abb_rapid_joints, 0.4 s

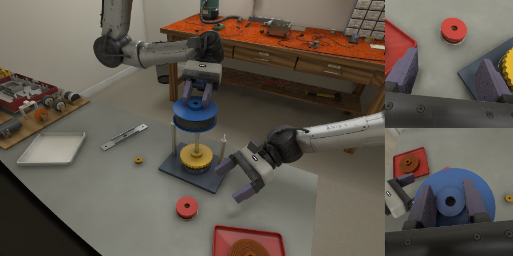R joints 8 23 -114 127 -64 -93 -102, 98 8 239, 80 37 -47, 41 -91 0, 39. L joints -21 45 -66 105 -89 -42 -69, 144 162 74, 79 -39 -47, -45 -90 0, 78. Torso joints 755. Base. Camera 494 321 531, -62 -50 -61, -64 77 2
T_ROB_R: MoveAbsJ [8.4,23.4,-114.0,127.3,-63.6,-93.3,-102.4], vmax, fine, tool0;
T_ROB_R: g_MoveTo 38.9;
T_ROB_L: MoveAbsJ [-21.4,44.5,-66.1,104.7,-88.7,-42.3,-69.5], vmax, fine, tool0;
T_ROB_L: g_MoveTo 78.4;
Set_torso [754.8];
Set_base [0.0,0.0,0.0];

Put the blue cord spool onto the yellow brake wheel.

T_ROB_R: MoveAbsJ [8.4,21.5,-112.9,125.7,-62.2,-92.7,-103.0], vmax, fine, tool0;
T_ROB_R: g_MoveTo 0.2;
T_ROB_L: MoveAbsJ [-12.4,40.6,-65.1,103.0,-78.1,-30.6,-80.1], vmax, fine, tool0;
Set_base [0.0,-0.1,0.0];
